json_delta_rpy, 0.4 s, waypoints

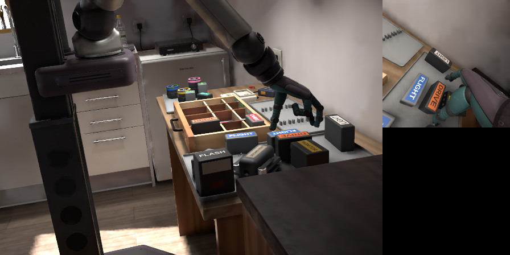R 516 -290 862, -1 0 -100, 99 -15 -1, 94, tips 15 -9 124, 24 99 126, 7 103 125, -10 40 66, -21 39 60. Base. Camera 68 -1181 1195, 19 93 -31, 97 -23 -10

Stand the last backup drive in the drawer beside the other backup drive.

{"arm": {"position": {"x": 0.7, "y": 4.6, "z": -25.0}, "rotation": {"roll": -0.2, "pitch": -0.2, "yaw": -0.7}, "grip": 0.99, "thumb": {"thumb_x": 0.2, "thumb_y": 0.7, "thumb_z": 0.5}, "index": {"index_x": 0.4, "index_y": 2.4, "index_z": -0.9}, "middle": {"middle_x": 0.1, "middle_y": 0.2, "middle_z": 0.0}, "ring": {"ring_x": 0.0, "ring_y": 0.1, "ring_z": 0.0}, "little": {"little_x": 0.3, "little_y": -0.1, "little_z": 0.1}}, "base": {"forward": 0.0, "left": 0.1, "turn_left": 0.0}}
